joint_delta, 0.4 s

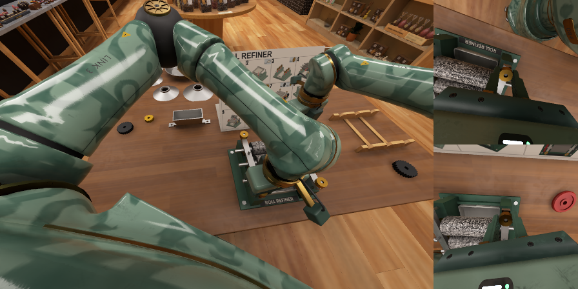R joints 104 16 -103 76 -111 96 -18, 557 -73 940, 0 0 -100, 74 -68 0, 26. L joints 109 4 -102 118 120 -91 -3, 307 -33 941, 1 0 -100, -60 80 0, 25. Torso joints 294. Base. Camera 151 29 1319, 53 23 -82, 40 -92 0

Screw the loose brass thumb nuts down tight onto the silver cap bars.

R465505552500437544976474 L417511562497502386046475 T501 B500500500
